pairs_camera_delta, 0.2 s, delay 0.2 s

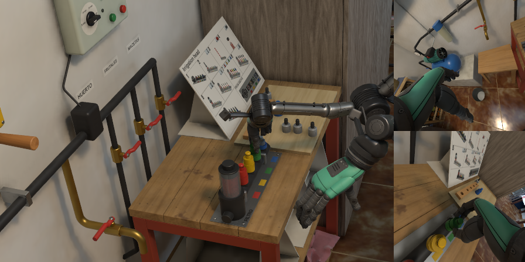R 179 44 1967, 9 84 54, 0 -54 84, 24, tips 13 27 124, 24 66 126, 6 64 125, -10 42 56, -22 41 51. L 276 167 1345, 12 84 54, 98 -18 7, 96, tips 15 12 123, 21 -106 124, 4 -106 125, -13 -107 122, -28 -104 102. Base. Camera 1970, -11 -83 -54

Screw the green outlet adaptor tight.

R: position x=-2 y=+0 z=+0 rotation rx=-4.4 ry=-31.9 rz=-20.9 grip=+7 thumb thumb_x=+0 thumb_y=-4 thumb_z=-1 index index_x=+0 index_y=+4 index_z=-1 middle middle_x=+0 middle_y=+5 middle_z=-1 ring ring_x=+0 ring_y=+0 ring_z=+0 little little_x=+1 little_y=-1 little_z=+1 | L: position x=+0 y=+0 z=+0
